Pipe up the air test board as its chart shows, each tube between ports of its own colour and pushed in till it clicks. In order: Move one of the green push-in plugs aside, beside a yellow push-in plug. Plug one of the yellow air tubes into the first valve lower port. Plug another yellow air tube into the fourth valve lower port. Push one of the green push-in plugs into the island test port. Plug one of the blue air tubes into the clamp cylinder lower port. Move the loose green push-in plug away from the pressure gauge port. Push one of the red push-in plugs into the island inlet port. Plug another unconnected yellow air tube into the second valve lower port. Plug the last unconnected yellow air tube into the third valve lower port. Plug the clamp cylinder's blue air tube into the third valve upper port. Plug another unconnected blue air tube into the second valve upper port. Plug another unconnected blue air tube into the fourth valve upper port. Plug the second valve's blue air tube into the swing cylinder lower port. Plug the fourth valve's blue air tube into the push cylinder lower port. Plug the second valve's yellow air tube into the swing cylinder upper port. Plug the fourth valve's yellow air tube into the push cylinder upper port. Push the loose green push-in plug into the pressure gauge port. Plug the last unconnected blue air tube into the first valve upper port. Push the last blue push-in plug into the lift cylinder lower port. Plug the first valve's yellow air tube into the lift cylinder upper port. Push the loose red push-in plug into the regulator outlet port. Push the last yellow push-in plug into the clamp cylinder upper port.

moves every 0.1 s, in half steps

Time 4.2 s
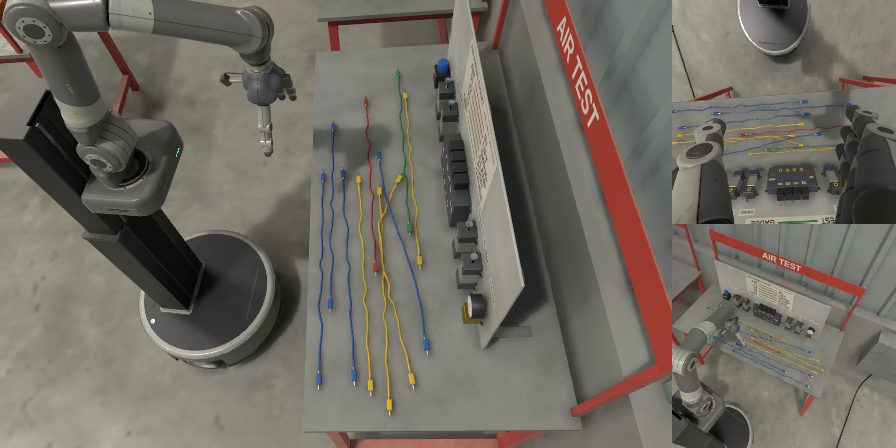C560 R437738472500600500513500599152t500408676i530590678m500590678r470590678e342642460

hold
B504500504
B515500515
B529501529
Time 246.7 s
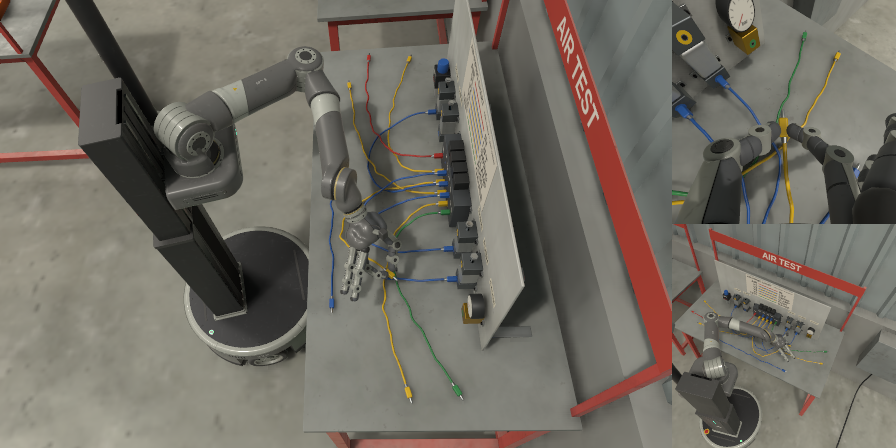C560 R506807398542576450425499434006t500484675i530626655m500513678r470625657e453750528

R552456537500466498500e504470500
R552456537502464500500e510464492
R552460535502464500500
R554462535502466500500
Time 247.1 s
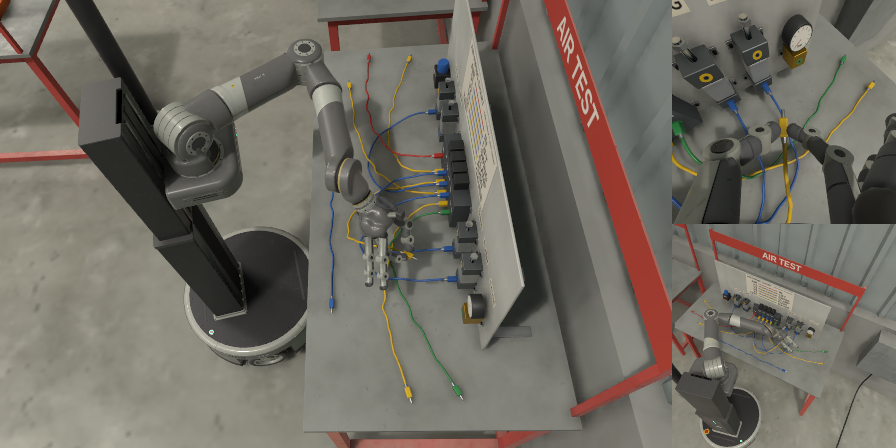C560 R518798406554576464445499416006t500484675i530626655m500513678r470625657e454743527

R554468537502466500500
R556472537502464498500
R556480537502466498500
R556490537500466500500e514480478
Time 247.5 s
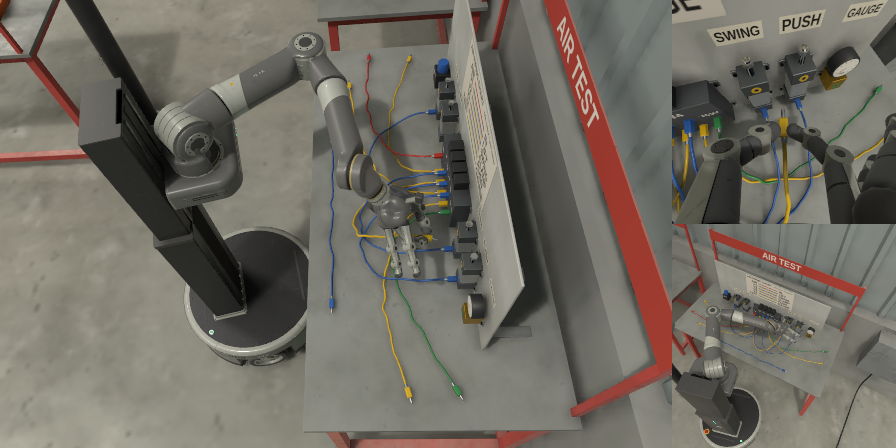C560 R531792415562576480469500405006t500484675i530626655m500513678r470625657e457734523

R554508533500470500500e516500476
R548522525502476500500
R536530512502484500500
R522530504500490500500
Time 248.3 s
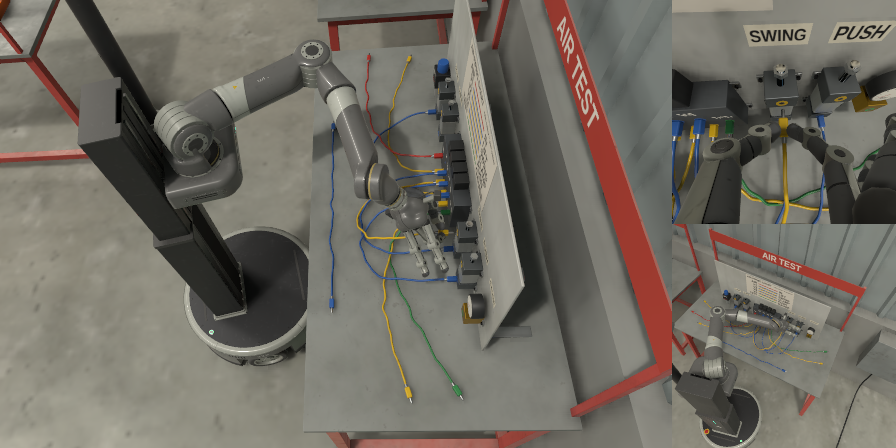C560 R541799420564576491486500401006t500484675i530626655m500513678r470625657e461736517

hold
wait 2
R506500498500494498500
R512500498500490498500
R514500498
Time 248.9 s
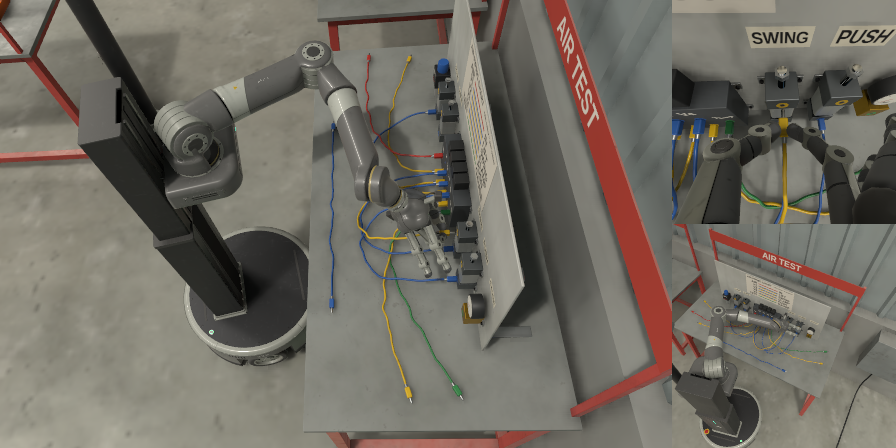C560 R543799420565576493490500400006t500484675i530626655m500513678r470625657e462736516

R512500500500498500500
R510500500
R508500500
R508500500
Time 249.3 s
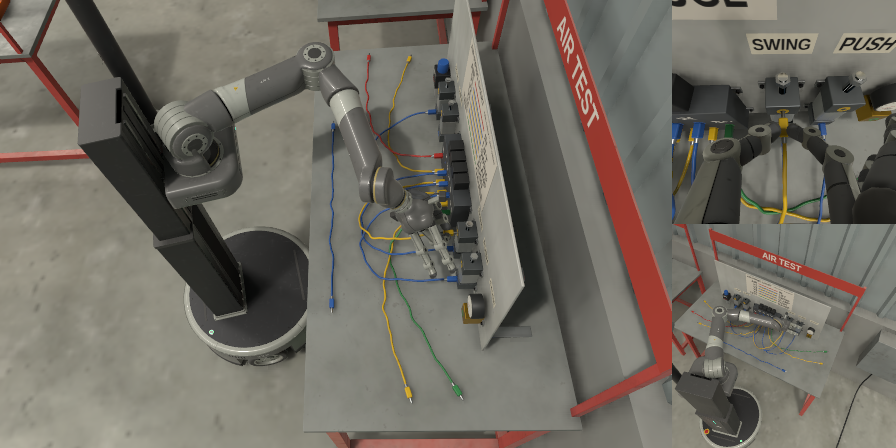C560 R545799419565576494491500400006t500484675i530626655m500513678r470625657e463736514

R510500500
hold
hold
hold
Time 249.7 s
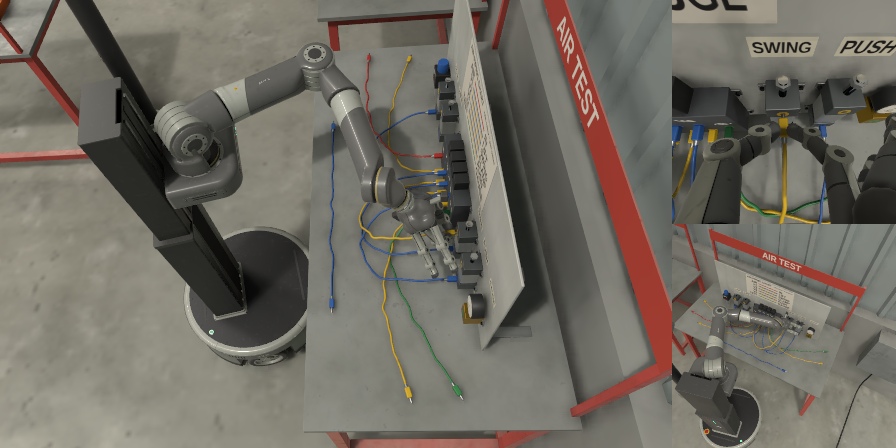C560 R546799419565576494491500400006t500484675i530626655m500513678r470625657e463736514

hold
R508502500
R516502500e504510492
R520502500
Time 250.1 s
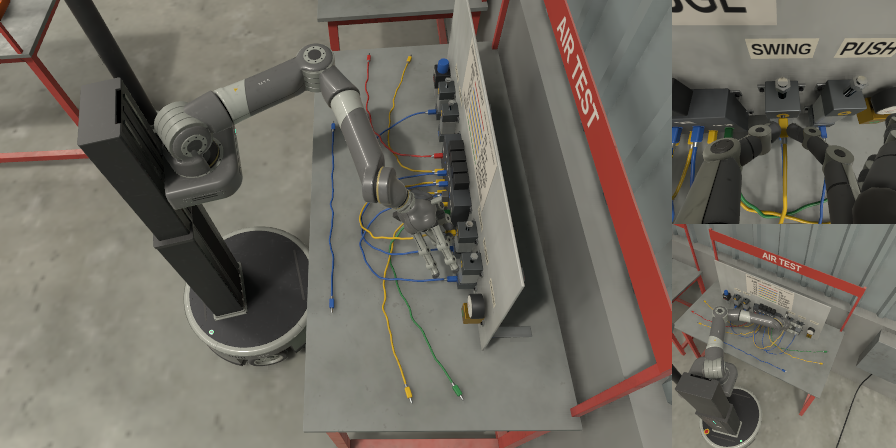C560 R547799419565576494491500400006t500484675i530626655m500514678r470625657e463737514

R522502502
R524502502
R520504500
R520502500
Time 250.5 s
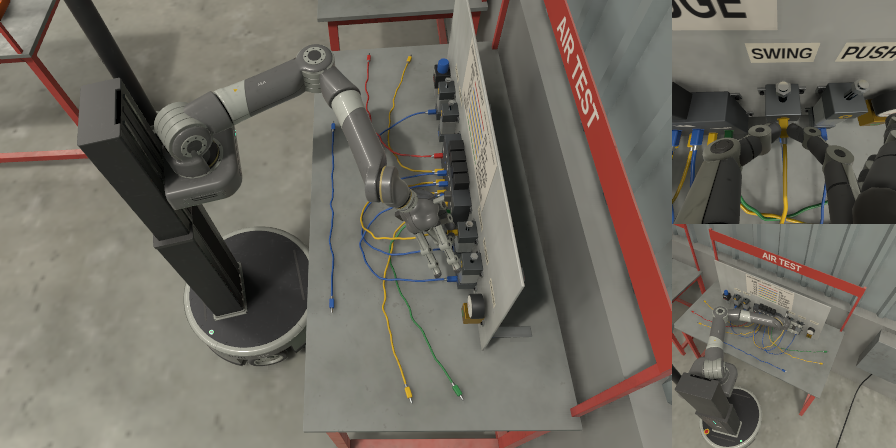C560 R548799419565576494491500400006t500484675i530626655m500513678r470625657e463737513

R520502500
hold
R516502500
R510502500
R506502500
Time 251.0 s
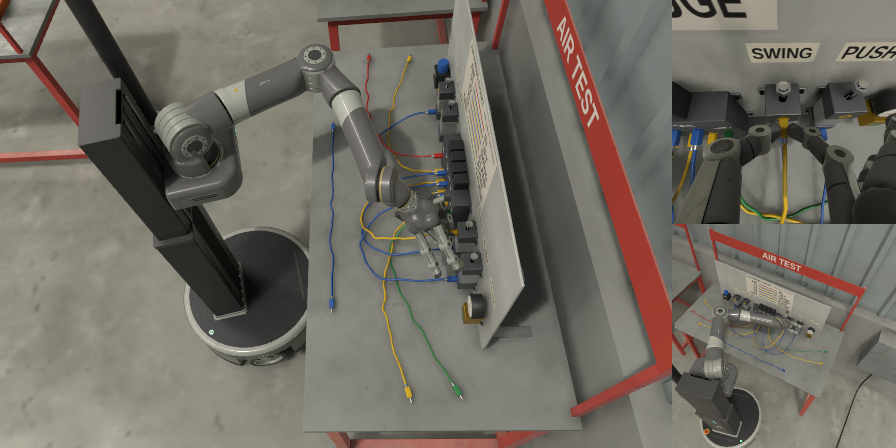C560 R548799419565576494491500400006t500484675i530626655m500514678r470625656e463737513

R500502500
R498502500
R498502502
hold
R498502500
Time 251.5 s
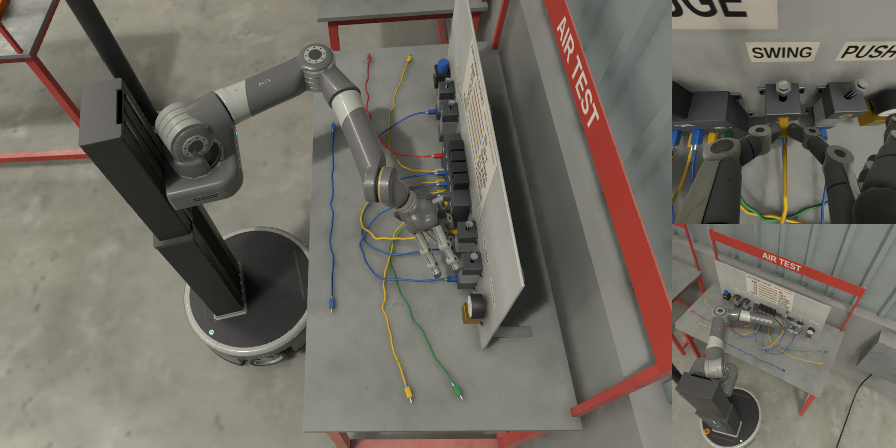C560 R548799419565575494491500400006t500484675i530626655m500514678r470625656e463736514

hold
Rt500523489m500464480r500502498
Rt500508497m500487495r500501499
R500500500t500499500m500501500r500501500
R502500500t500498500m500502500
R502498500t500497500m500502500
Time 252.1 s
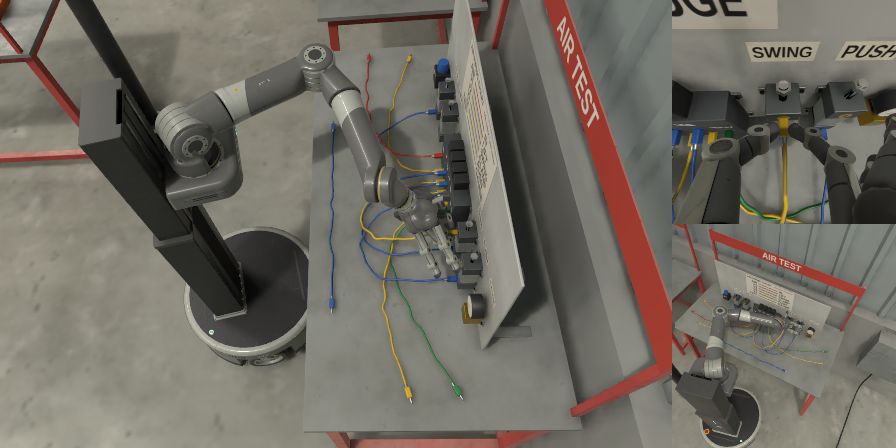C560 R547799419565576494491500400011t500482676i530626655m500516678r470625657e463736514

Rt500496500m500503500
R498494500t500495500i500499501m500505500
R486484498502504496500t500497500r500499501
R474472492506510494500m500502500e494488510
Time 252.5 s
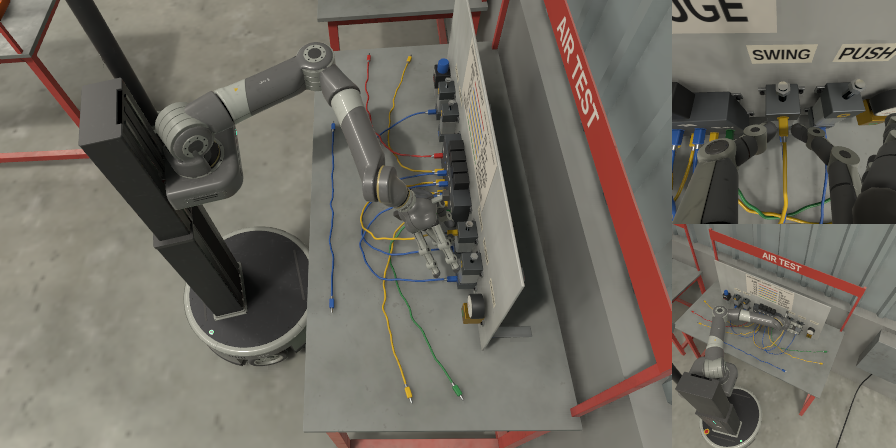C560 R546797419566575494490501401020t500477676i530625656m500520678r470625656e463735514

R460464476508514492500e498484502
R454464461508518492500
R463474458514524494500
R472486462520526494500
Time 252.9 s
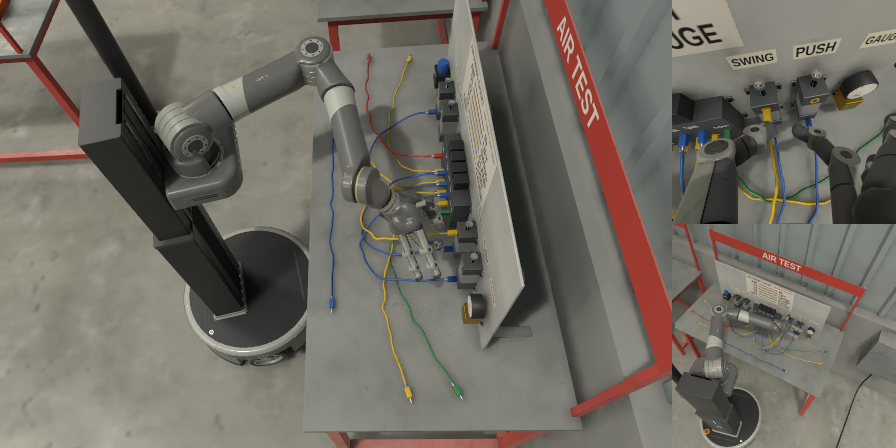C560 R538790412569572489475509404021t500477676i530625656m500521678r470625657e463730514

R478492462522528494500
R479494458522528496500
R479496454522528498500e514488468
R477498448520530500500
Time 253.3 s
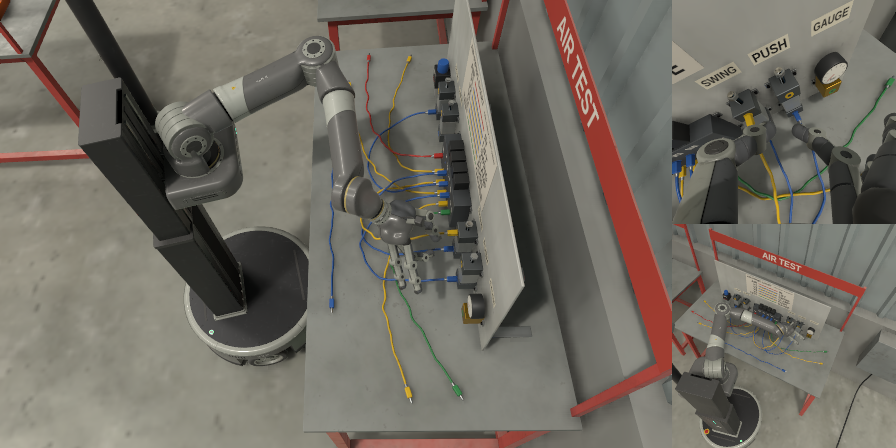C560 R532788403569571487456527414021t500477676i530625656m500521678r470625657e465726508

R475504438514532502500
R473508426510532504500
R471514414504532508500e518520460
R473520410498532512500e516532466
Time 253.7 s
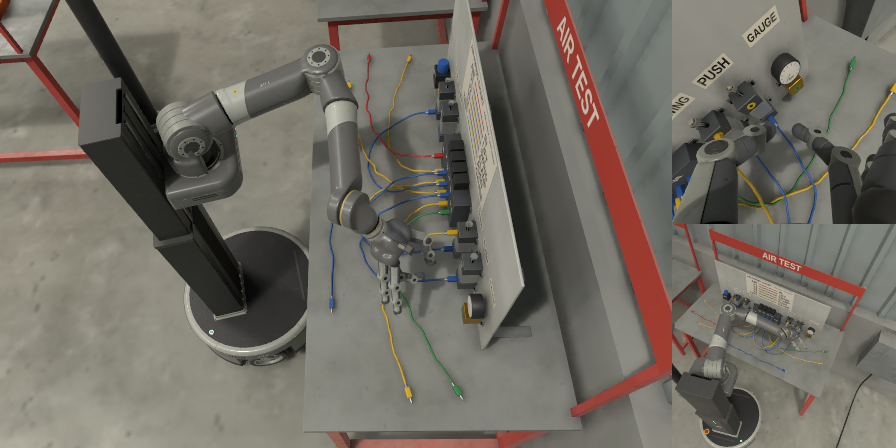C560 R526790386562575477436532430021t500477676i530625656m500521678r470625657e469727499

R475526410494532514500e516544464
R477530410490530514500
R477538410486528516500
R479544412484526516500e508566468
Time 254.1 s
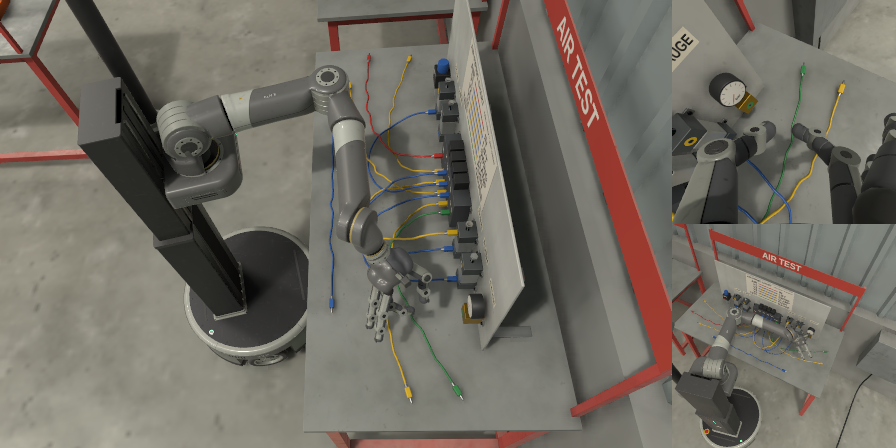C560 R520797365546579460418520446021t500477676i530625656m500521678r470625657e472736490

R481548416482526514500e504576470
R481554418482526514500e502576464
R483560422484528512500e498574464
R483564428486528510500e497572458
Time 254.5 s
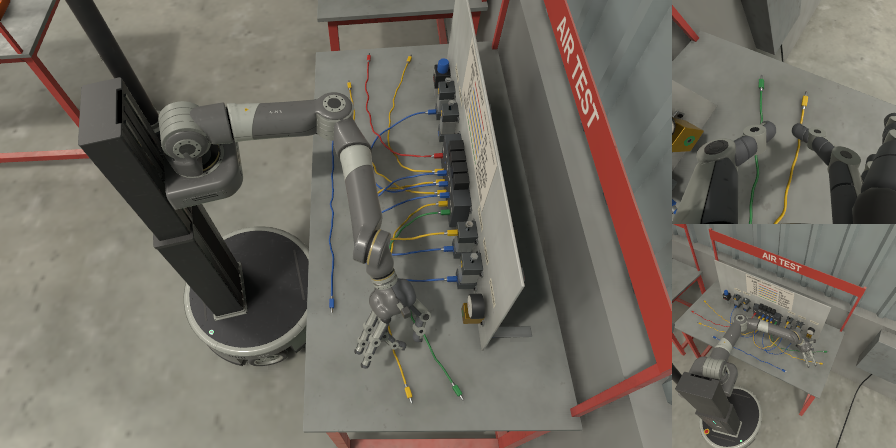C560 R516809346527578443407505462021t500477676i530625656m500521678r470625657e473752481

R485562438490520506500e495562458
R489558450494514504500
R490548464496508502500
R494536478498504500500
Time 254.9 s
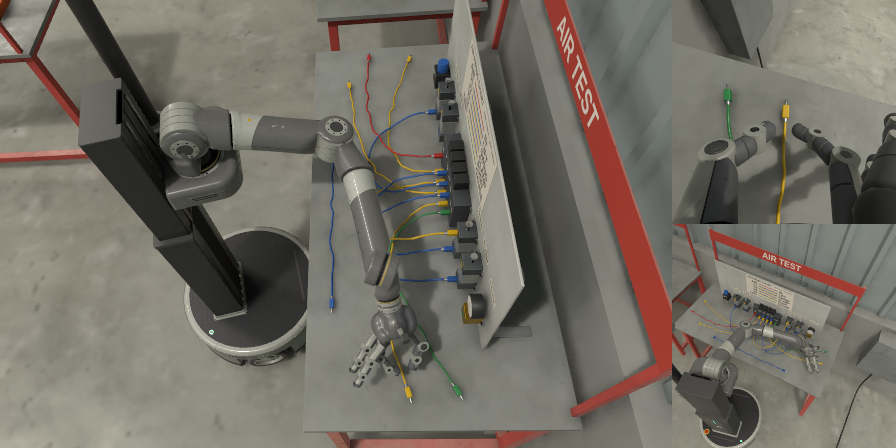C560 R513821335517576437404500474021t500477676i530625656m500521678r470625657e472762472

R496518490
R500504498
hold
hold
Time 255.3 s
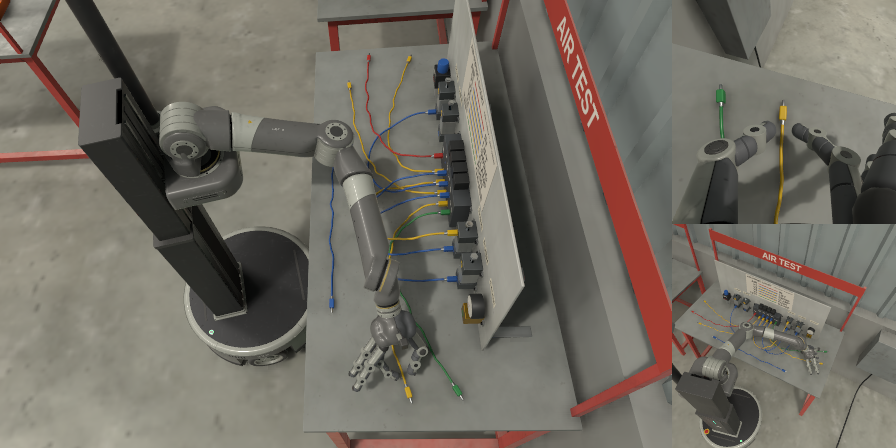C560 R512824333517576437403500475021t500477676i530625656m500521678r470625657e472763470

hold
R502508488
R506518474
R508528468
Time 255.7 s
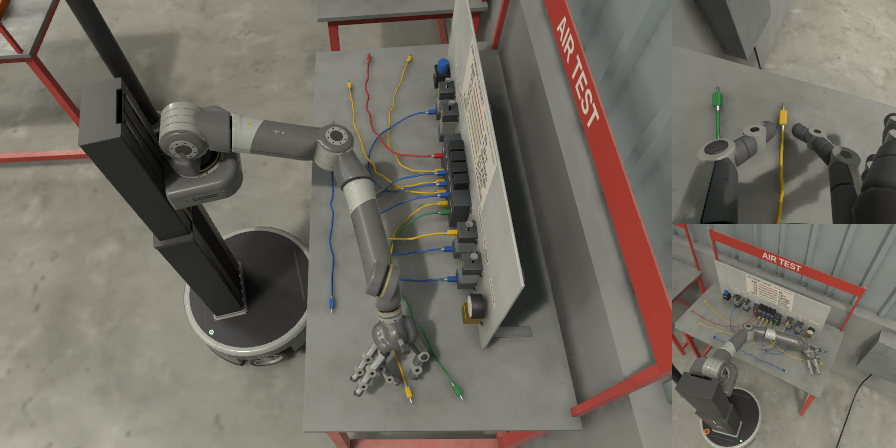C560 R513827329517576437403500475021t500477676i530625656m500521678r470625657e472764467

R508532470
R506532478e492522472
R504528486e492522482
R502522494
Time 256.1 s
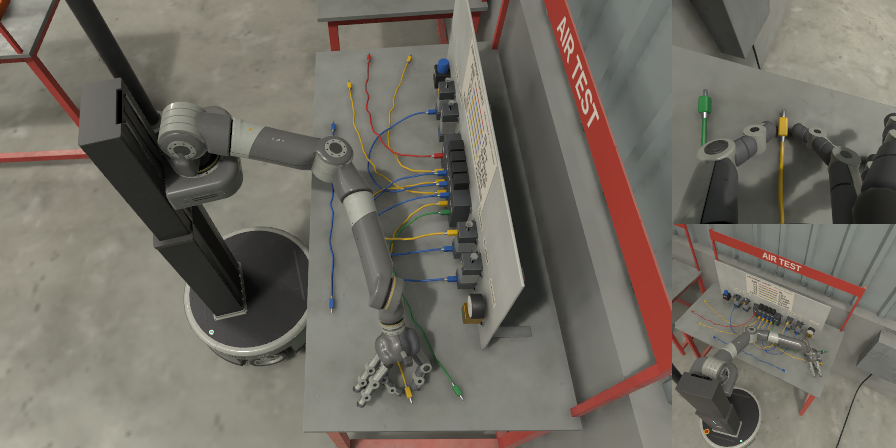C560 R514834324517576437403500475021t500477676i530625656m500521678r470625657e471768461

R500516498
hold
R498508500
hold
Rt500499501
Rt500503501m500495500
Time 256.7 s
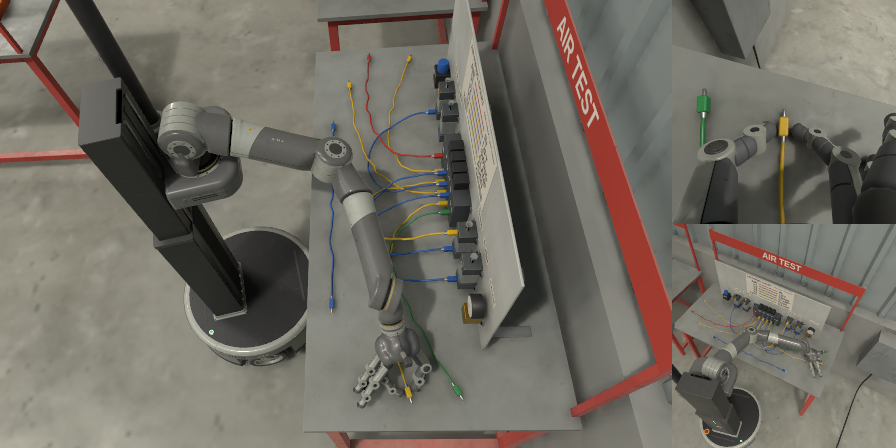C560 R514834324517575436403500475020t500477676i530625656m500521678r470625657e470769461

Rt500504501m500494500
Rt500505500m500494500
Rt500506500m500494500
Rt500506500m500494500
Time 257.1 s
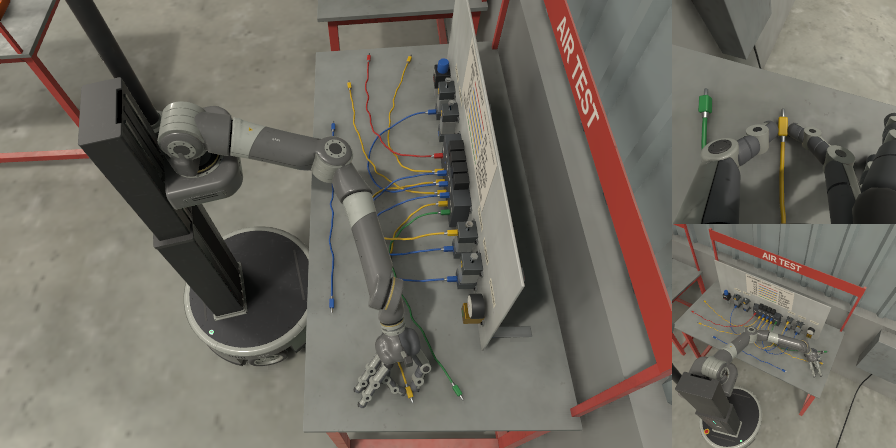C560 R515834325518575436403501474011t500480677i530625656m500515679r470625657e470769461

Rt500506498i500499501m500491497r500499501
Rt500517492i500495505m500474486r500496504
Rt500528485i500493506m500460474r500493506
Rt500531483i500493506m500456471r500491508
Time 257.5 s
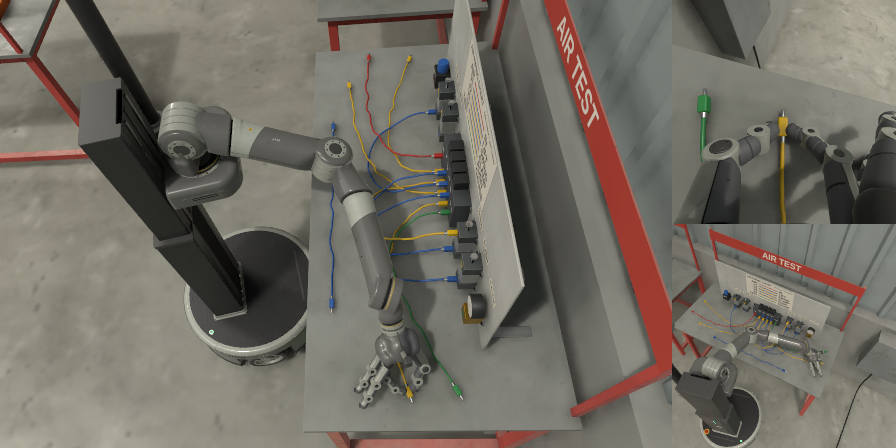C560 R514834324517575436403500475007t500482676i530620661m500512678r470622659e470769461

Rt500531483i500492506r500489509
Ri500492506r500489509
Rt500530484i500492506
Ri500492505m500456471r500489508
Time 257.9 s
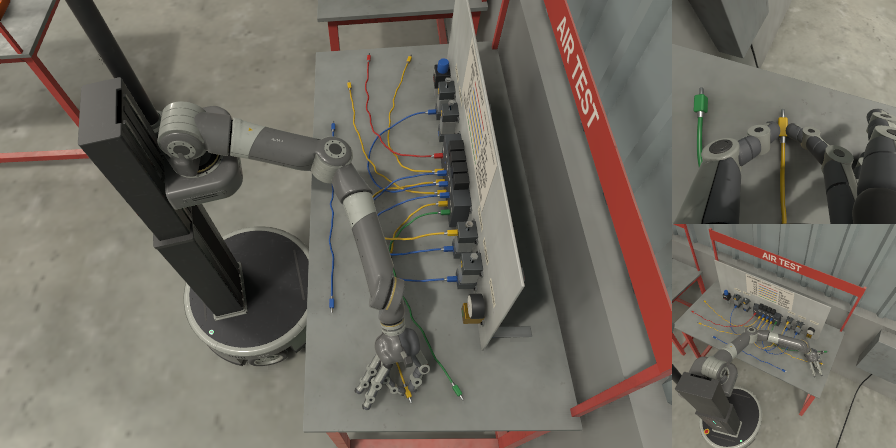C560 R514834324515576436403498475006t500483675i530611668m500512678r470618663e470769460

Ri500508494r500506495
Ri500514489r500511490
Ri500515488r500512489
Ri500509492r500512488
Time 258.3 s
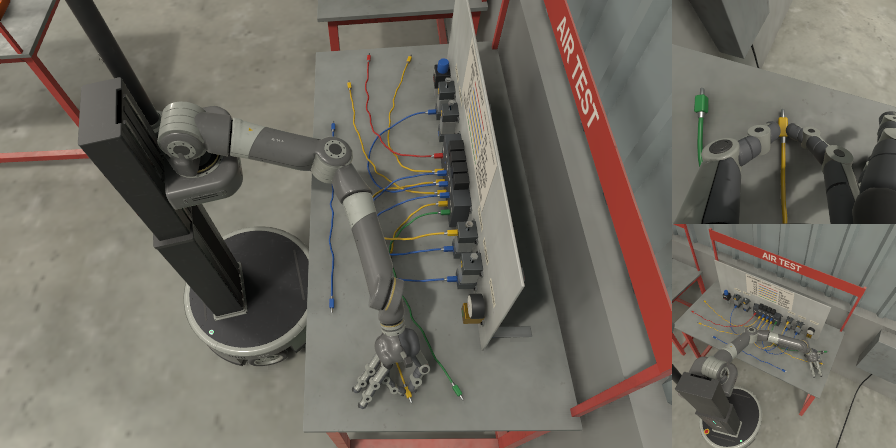C560 R514834324516575436403500475006t500483675i530623658m500513678r470627655e470769460

Rr500502498
Rr500497503
Rr500494505
hold
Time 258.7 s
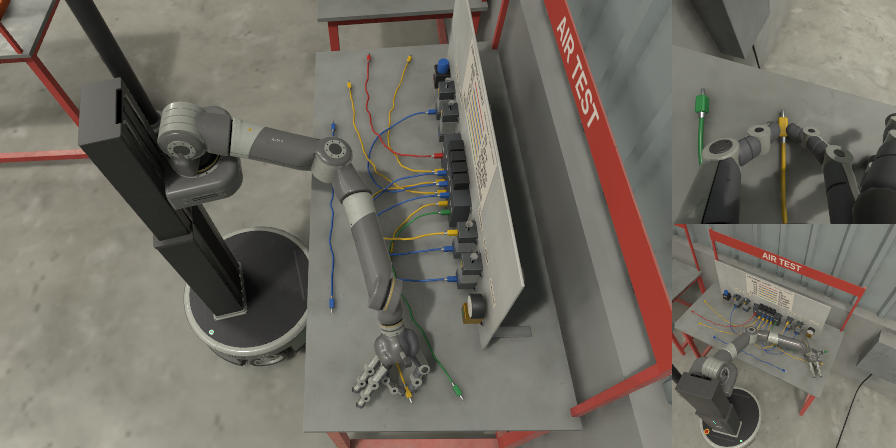C560 R514834324517575436403500475006t500483675i530626656m500513678r470625656e470769461

hold
hold
R504488504500498500500
R504468508500492500500
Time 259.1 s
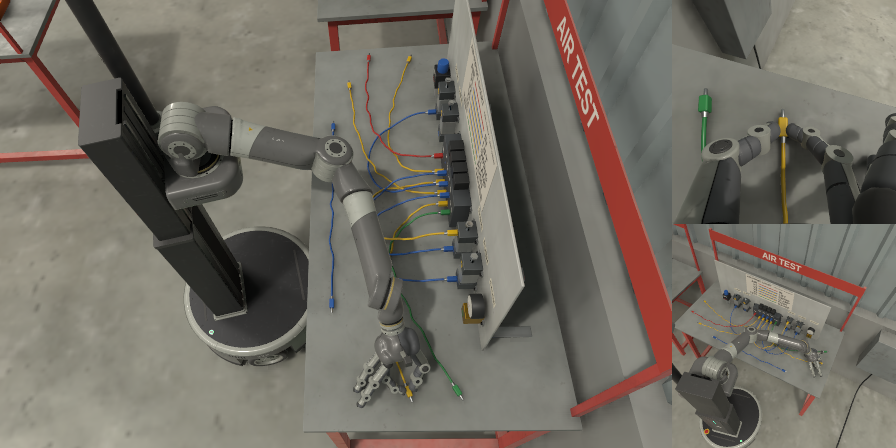C560 R515832325518575437404500473006t500483675i530626656m500513678r470624656e471768461

R508446522500484500500e510470526
R509438542500478500500e510468540
R517442560500472500500e507468554
R521452572502466502500e505468554
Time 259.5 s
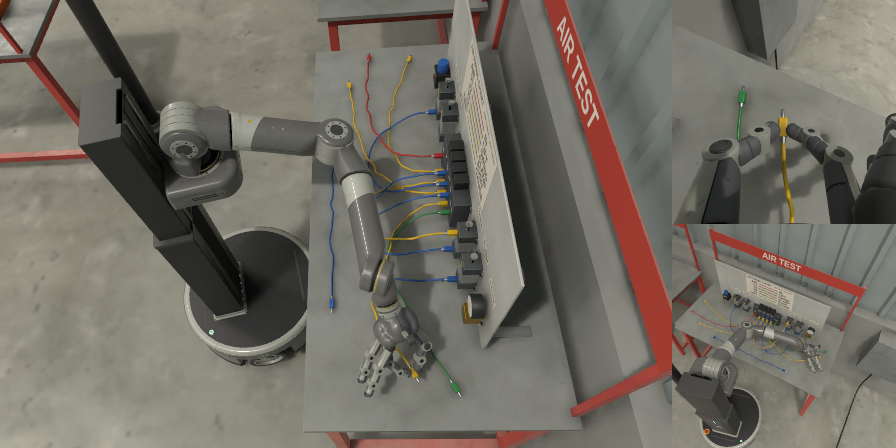C560 R518820336530575441411500455006t500483675i530626656m500513678r470624656e473761470

R521454578502464502500e501472558
R519450578500464500500
R515448574500464500500
R513446572502464500500
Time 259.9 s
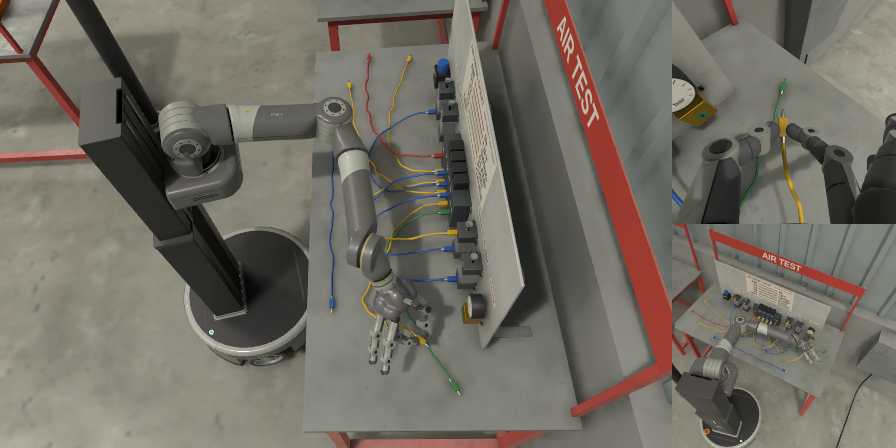C560 R522809353545575451427499432006t500483675i530626656m500513678r470624656e473754482

R511446570502464500500e500460532
R509444570502464500500e498462530
R511446570502464502500
R515450570502464502500
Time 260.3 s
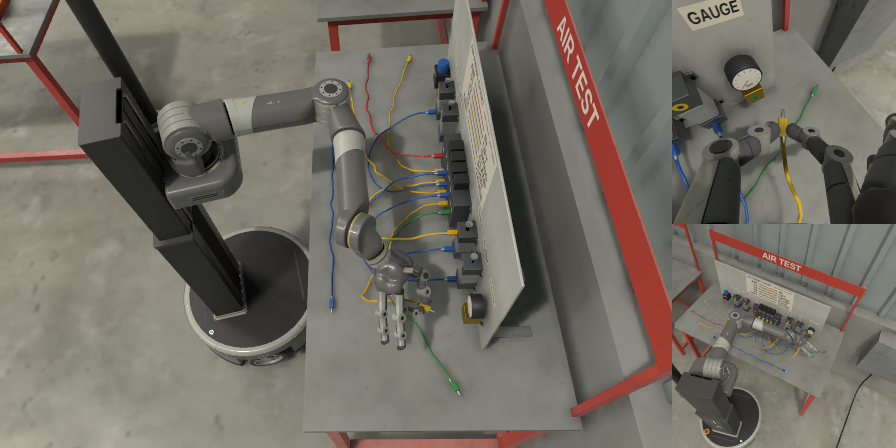C560 R525796369556575465448499414006t500483675i530626656m500513678r470624656e472745490

R523460572502464500500
R529472574502464500500e498464518
R537484574504464502500
R541496572502464502500
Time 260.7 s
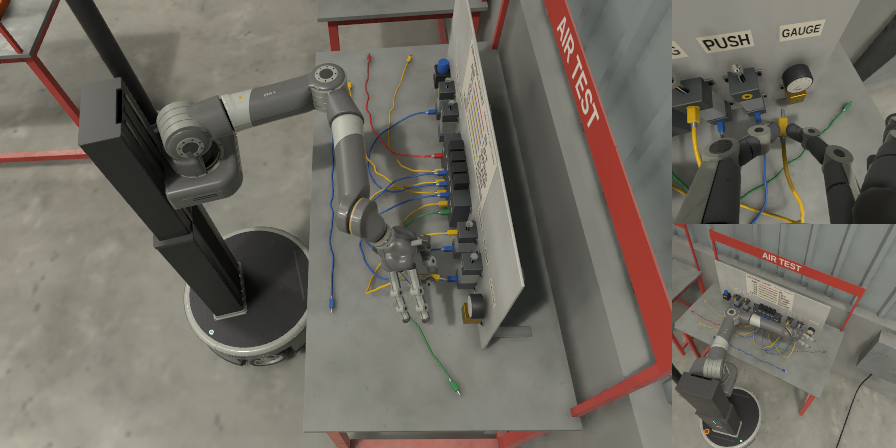C560 R532791386563575482473499404006t500483675i530626656m500513678r470624656e471737495

R543512563502468500500e498490506
R539528546502474500500e502510494
R532534526502482500500
R520532510502490500500
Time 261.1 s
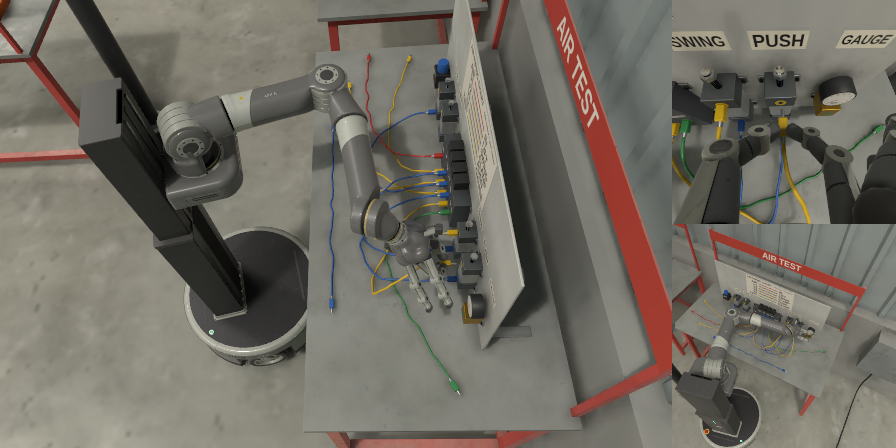C560 R540797395565576494491500400006t500483675i530626656m500513678r470624656e471738495

R508518504
R502506502
hold
hold
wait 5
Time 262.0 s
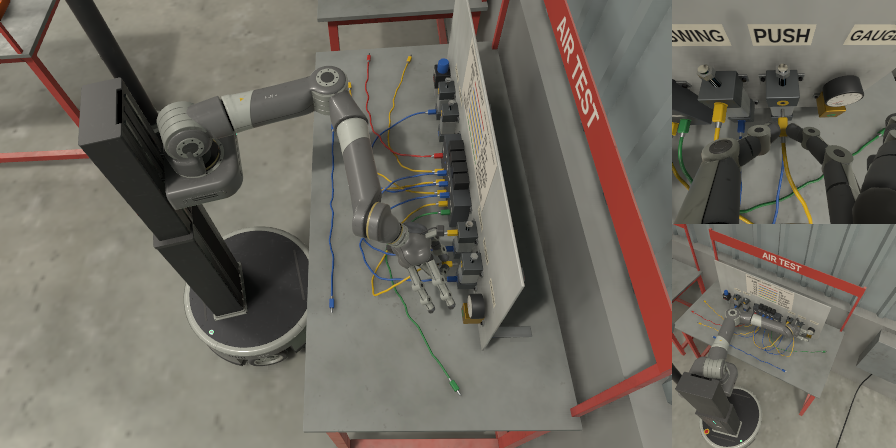C560 R541798396565576495492500400006t500483675i530626656m500513678r470624656e471739495

R506500500500502500500
R512500500
R512502500500502500500
R510500498
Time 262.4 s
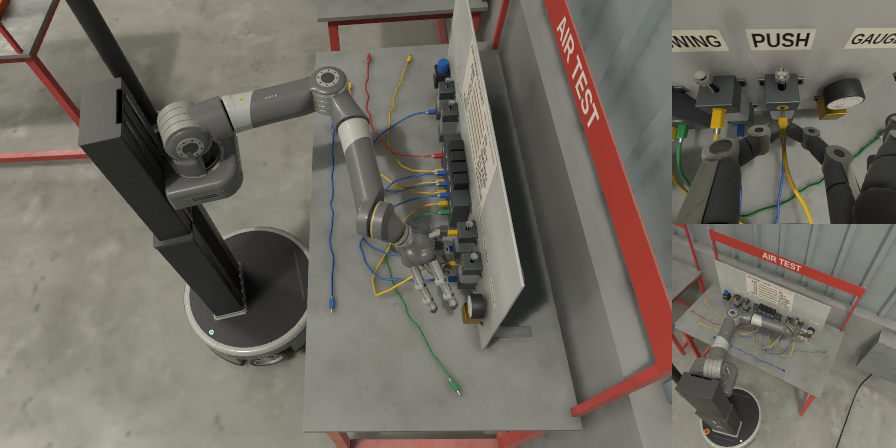C560 R543799396565576494490500400006t500483675i530626656m500513678r470624656e471739495

R510500500
R510500500
R508500500
R508500500
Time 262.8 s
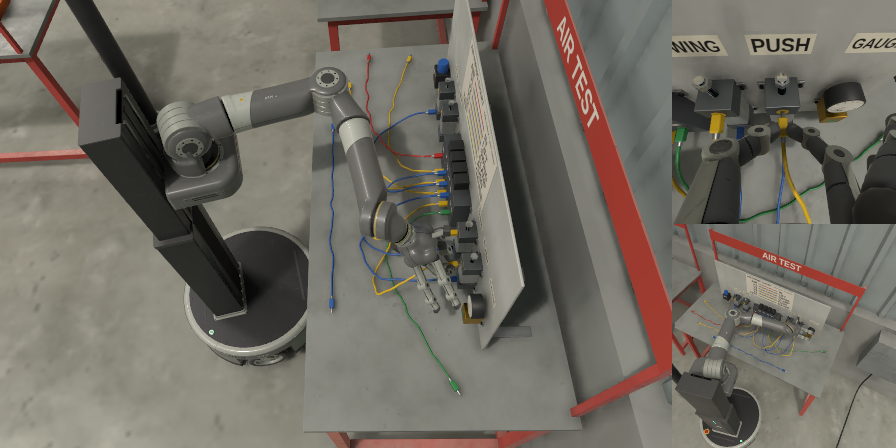C560 R545799396565576494490500400006t500483675i530626656m500513678r470624656e471739494

R506500500
hold
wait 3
R512502500
R518502500
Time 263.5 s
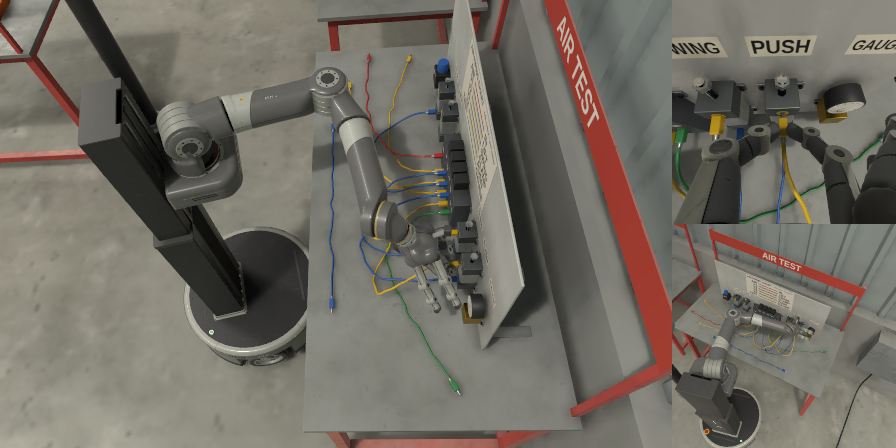C560 R546799396565576494490500400006t500483675i530626656m500513678r470624656e471739494

R520502500e500514498
R522502500e500514498
R522504500e502504494
R520504500
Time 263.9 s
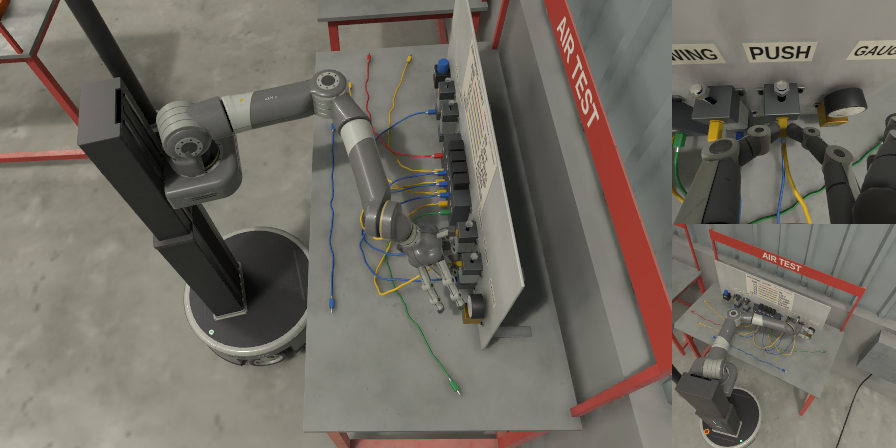C560 R548799395565576494490500401006t500483675i530626656m500513678r470624656e472740493

R520502502
hold
R518502502
R514500502
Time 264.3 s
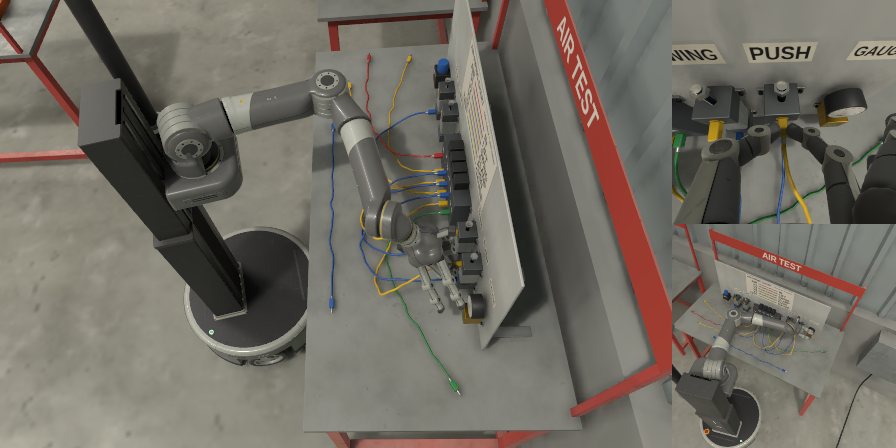C560 R548799395565576494490500401006t500483675i530626656m500513678r470624656e472740493

R510500502
R504502502
R500502502
R496502502
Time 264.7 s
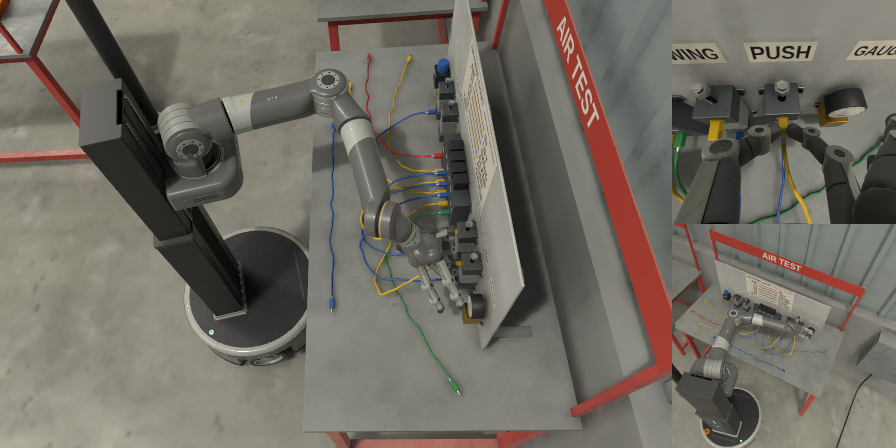C560 R547799395565576494490500400006t500483675i530626656m500513678r470624656e472740493

hold
hold
Rt500523489m500465480r500496504
R500500502t500508497m500487495r500499502
Rt500499500m500501500r500501499
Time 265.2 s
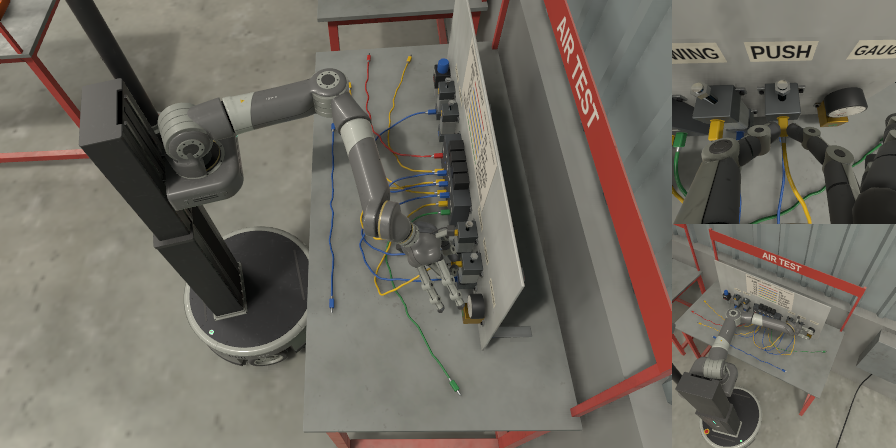C560 R547799396565576494490500400007t500483675i530626656m500514678r470623658e472740494

R500498500t500498500m500501500r500501498
R500498500t500497500m500502500r500499500
R498494500t500496500m500502500r500497502
R486482498500504496500t500495500i500499501m500505499r500500499
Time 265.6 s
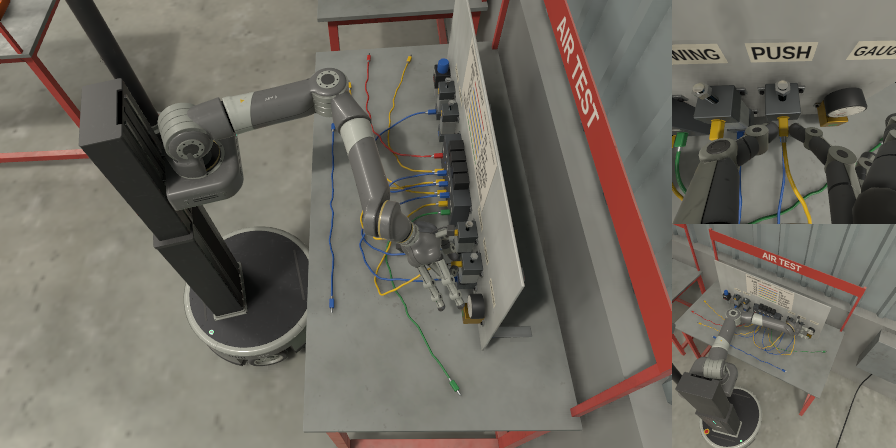C560 R547798396565576494490500400014t500480675i530626656m500517679r470618663e472739494

R472472494502510494500t500497500
R460464482506516492500m500503500r500507495
R454462469508520490500e500482498
R460474464512524490500r500505496
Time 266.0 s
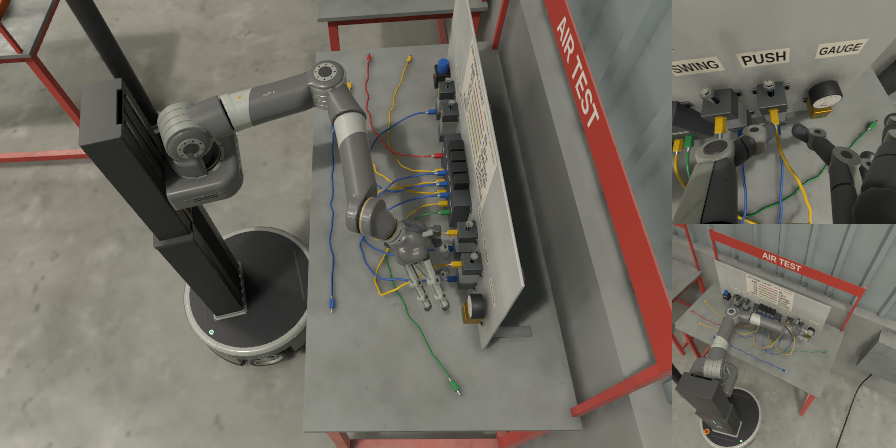C560 R539790392569572489479505402021t500477675i530625656m500521678r470619662e471735496

R470486466516526490500t500500501r500505495
R476494466518528490500
R478496462516530490500r500502498
R477502452514532494500r500503497e504500482
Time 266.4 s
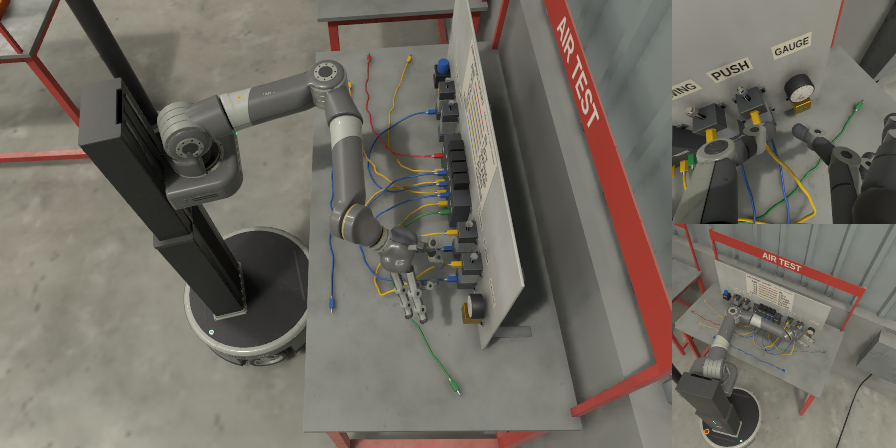C560 R533788383571568482459520411021t500477676i530625656m500521678r470620661e472732493

R479506442512532498500r500503497e506506476
R483516432506534504500r500505496e506520476
R487526422500534510500r500503497e508532472
R493536420494532516500e508544472
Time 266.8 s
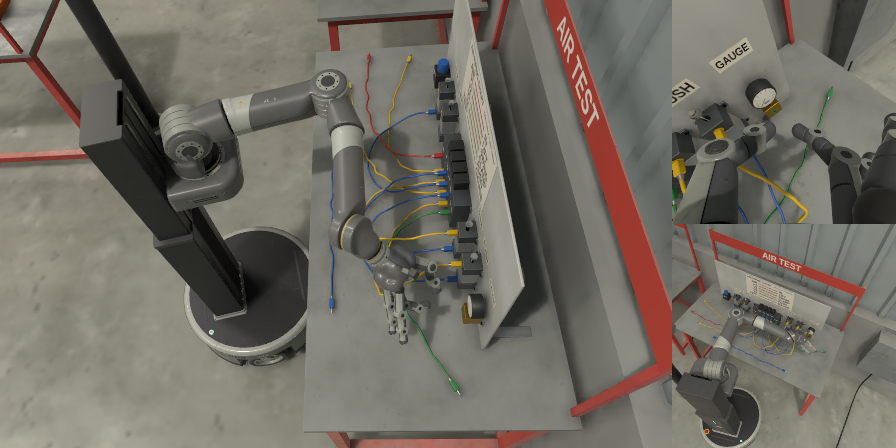C560 R529792368563571469438524426021t500477676i530625656m500521678r470621661e473736487

R501544418490530520500r500505496e506548470
R511558420488528520500r500505496e504560466
R519562424486526520500e502564460
R525570430488526518500r500503497e499566458
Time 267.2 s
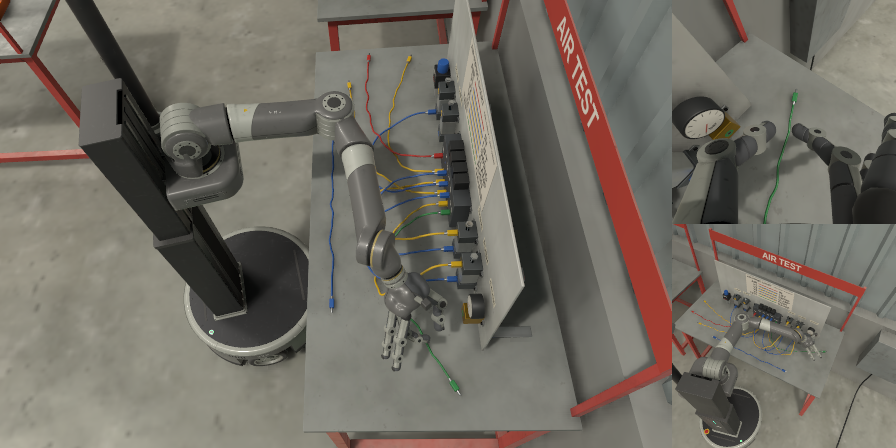C560 R530804349543576452421508440021t500477676i530625656m500521678r470623658e474748478

R533574440490526512500e497564450
R535570452492520508500e495556450
R532562462494512502500e493546456
R526550474e492534466
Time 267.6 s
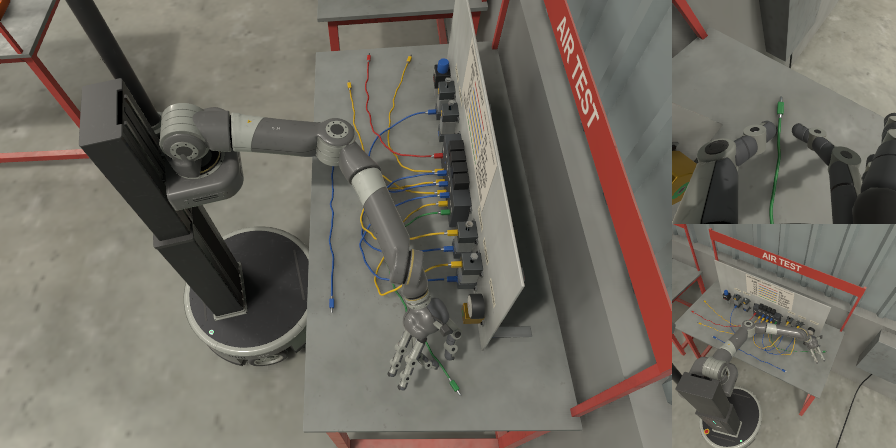C560 R537819337530576443412500453021t500477676i530625656m500521678r470625657e473759466

R520536484498500498500e494524474
R512518494
R504506500
hold
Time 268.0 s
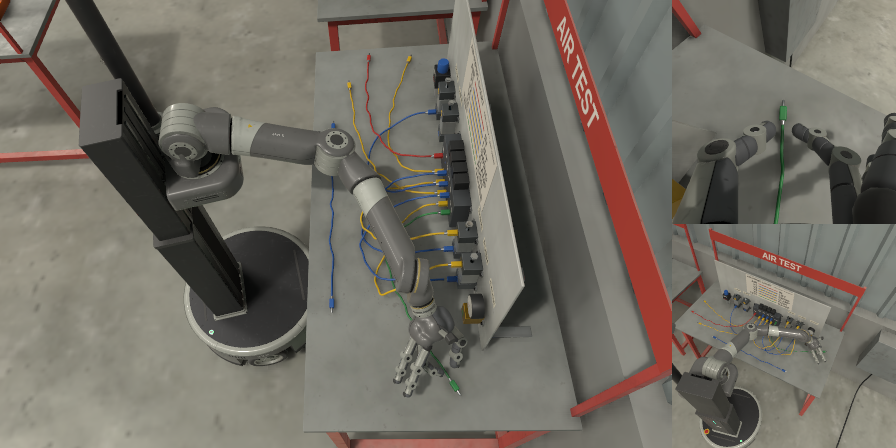C560 R540824335531576442412500453021t500477676i530625656m500521678r470625657e473762462

hold
R506508488
R512518476
R514528470
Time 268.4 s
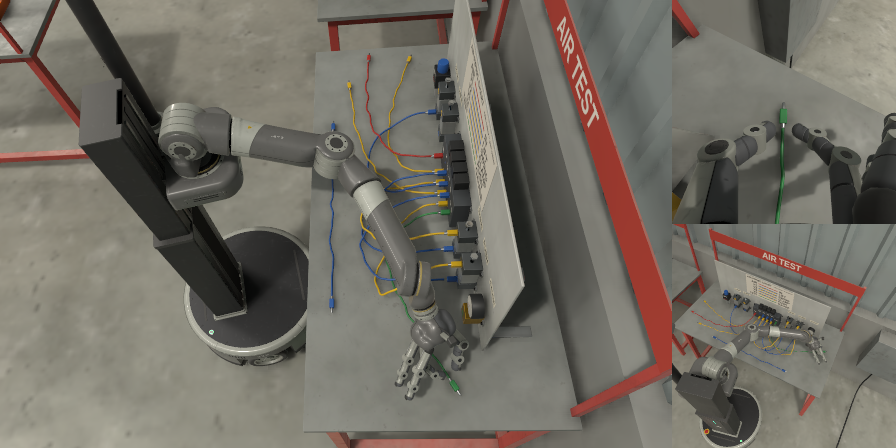C560 R541826333531576442412500453021t500477676i530625656m500521678r470625657e472763458

R514532472
R510530480
R506528488
R504524494
